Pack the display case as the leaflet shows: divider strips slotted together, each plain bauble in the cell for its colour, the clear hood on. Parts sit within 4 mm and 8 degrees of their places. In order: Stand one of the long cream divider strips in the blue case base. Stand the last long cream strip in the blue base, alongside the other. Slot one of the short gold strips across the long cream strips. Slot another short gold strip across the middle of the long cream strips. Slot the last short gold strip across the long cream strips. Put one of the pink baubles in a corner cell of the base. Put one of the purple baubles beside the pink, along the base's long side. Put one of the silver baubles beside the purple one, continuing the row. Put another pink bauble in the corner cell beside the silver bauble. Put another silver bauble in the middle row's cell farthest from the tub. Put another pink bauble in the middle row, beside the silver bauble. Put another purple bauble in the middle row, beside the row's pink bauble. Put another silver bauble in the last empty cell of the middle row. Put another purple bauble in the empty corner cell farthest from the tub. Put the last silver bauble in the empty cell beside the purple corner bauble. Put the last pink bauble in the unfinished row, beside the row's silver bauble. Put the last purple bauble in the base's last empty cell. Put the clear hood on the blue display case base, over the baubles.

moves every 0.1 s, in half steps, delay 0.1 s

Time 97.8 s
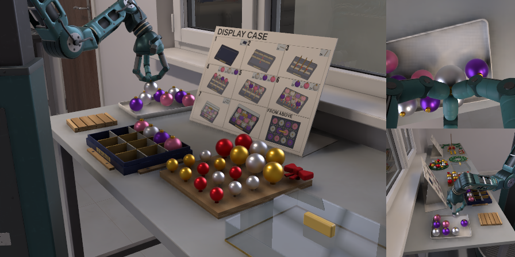C519 R467585615500600501403500525005t500489636i510506636m491505636e412548565

R510500374498514500500
R509502372498516500500
R510500374498514500500
R512500376498514500500
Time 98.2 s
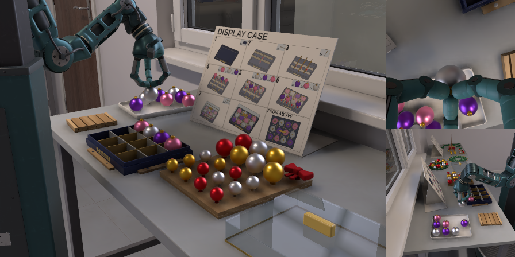C519 R469584587501600500406500535005t500489636i510506636m491505636e407553551

R512502376498514500500
R512502376498514500500
R510500374498514500500
R510500374498514500500
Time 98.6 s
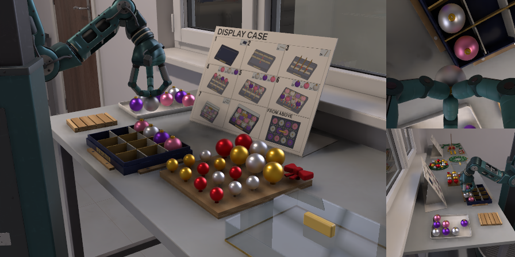C519 R472584560500600500410500545005t500489636i510506636m491505636e402555541

R510500374498514500500
R512500374498514500500
R512500378498514498500
R511500384498514498500
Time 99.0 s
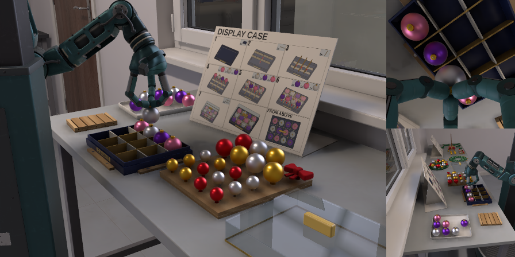C519 R475584533500600500416500554005t500489636i510506636m491505636e401555537

R509514405498510500500
R507536433496508500500
R504548463
R501548486
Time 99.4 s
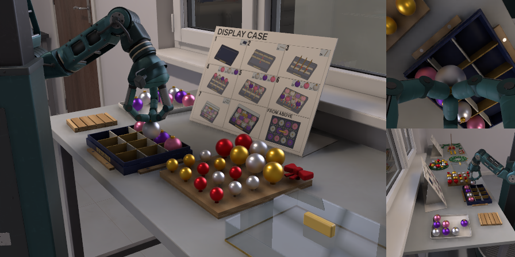C519 R477589515499600499420500560005t500489636i510506636m491505636e401555534

R500534498
hold
hold
hold
